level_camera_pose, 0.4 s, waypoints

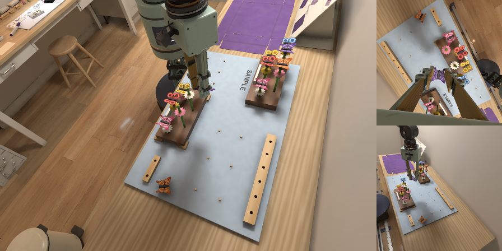R -37 477 449, 1 100 -2, -48 2 88, 38. Base. Camera 1531, -13 83 54, 99 15 0
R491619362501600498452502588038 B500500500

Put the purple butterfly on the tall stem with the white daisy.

R481614370500600499505501600036
